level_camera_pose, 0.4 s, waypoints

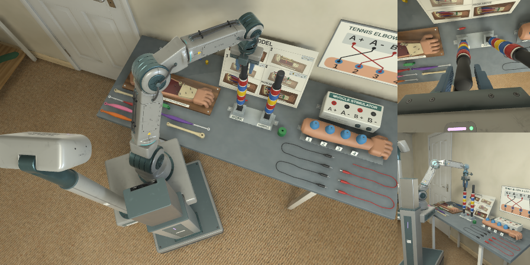R 108 944 668, 0 100 0, 92 0 -40, 42. Base. Camera 1324, -7 92 39, 100 8 0
R527736417500600500592500460042 B500500500

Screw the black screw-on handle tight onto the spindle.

R527736417500600500589500546042
